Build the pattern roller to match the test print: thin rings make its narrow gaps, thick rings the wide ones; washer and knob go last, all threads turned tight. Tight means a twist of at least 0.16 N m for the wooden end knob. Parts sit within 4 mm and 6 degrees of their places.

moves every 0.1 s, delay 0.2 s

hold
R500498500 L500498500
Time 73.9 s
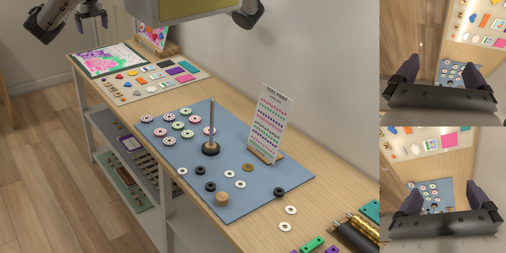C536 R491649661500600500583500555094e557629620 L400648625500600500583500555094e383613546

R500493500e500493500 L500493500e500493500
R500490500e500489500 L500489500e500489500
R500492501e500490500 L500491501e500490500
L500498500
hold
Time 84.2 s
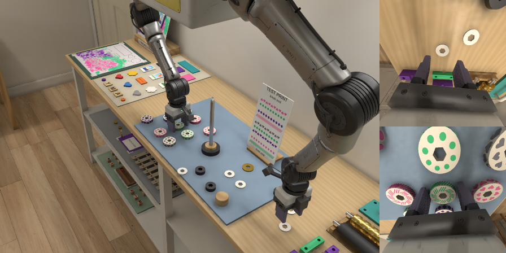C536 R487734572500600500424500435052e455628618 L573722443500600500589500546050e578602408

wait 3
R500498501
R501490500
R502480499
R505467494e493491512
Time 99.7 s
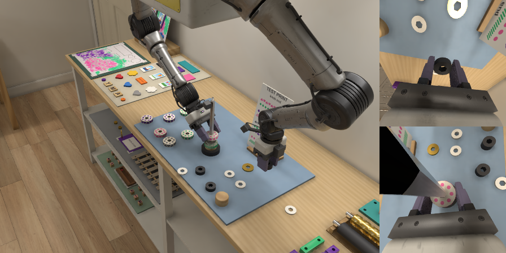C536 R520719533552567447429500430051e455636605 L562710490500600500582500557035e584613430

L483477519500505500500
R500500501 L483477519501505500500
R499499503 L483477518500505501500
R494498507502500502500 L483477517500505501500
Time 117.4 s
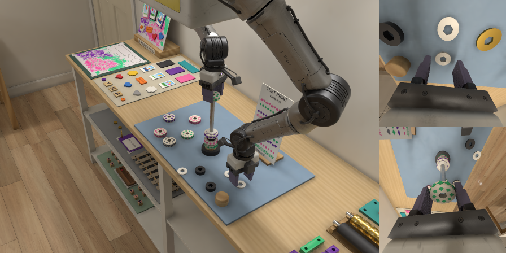C536 R519675534500600500441500419051e499619613 L543729487500600500587500549050e580623446

R501513500495500494500
R501514500491500488500
R500514500489500485500
R500514500489500485497
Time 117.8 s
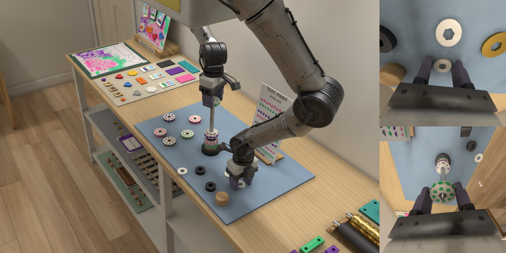C536 R520681534503600498441500419051e497620613 L543734487500600500587500549041e578625448

R501514499489500485500
R501514499489500485500
R500510500489500485500
R500506500489500484500 L500499500
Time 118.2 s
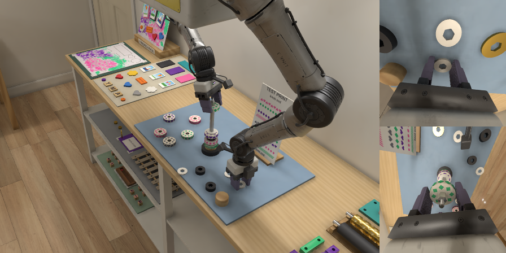C536 R520686534524595482441500419051e485622618 L543734487500600500587500549035e578625448

R501507500489500484500 L500495500
R501512500488500485500 L500490500
R501514500488500485500 L500484501
R501515499490500486500 L499478503
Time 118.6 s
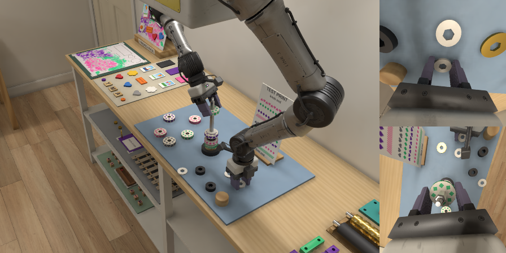C536 R520690534544583468441500419051e472624621 L543733488500600500587500549035e579625448

R500519500494500491500 L496473507500502500500e507492492
R500524500 L494471511500503500500
R500530500 L493470515500504500500
R500532500500499500510 L493470517500504500500
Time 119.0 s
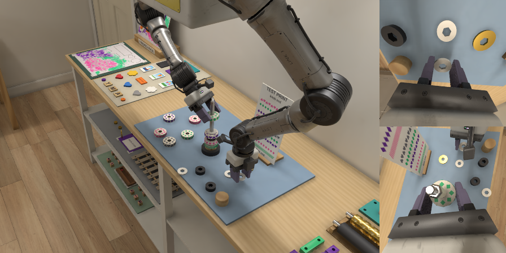C536 R520696534558569457440500420051e459628618 L542724489500600500587500549035e582621445

R500523500 L492470516500503500500
R500512500500500500500 L491471516500503500500
L492471517500504500500
R500501500 L492471517500504500500
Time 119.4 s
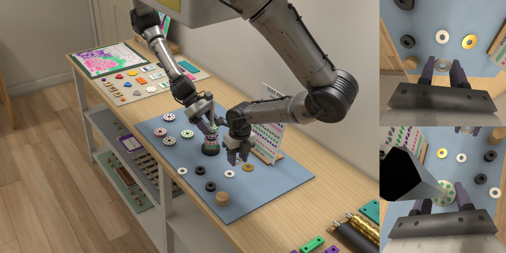C536 R520709534559568457441500419054e455632611 L538710496500600500590500544035e585619446

R499500500 L492470516500503500500
R498499502 L492470517500503500500
R492498507502500503500 L492470517500504500500
R484497512505500506505 L491471517500504500500
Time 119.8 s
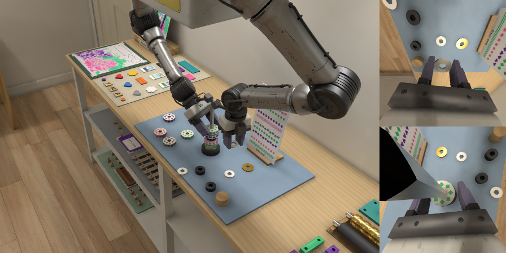C536 R520709534559568457441500420061e455632611 L535699502500600500592500539035e586618448

R475499516508500510500 L492471517500504500500
R467502517510500513500 L491471517500503500500
R465506515511500515500e512490514 L491472519500503500500
R467510510512501516500e515495507 L489474521500504500500
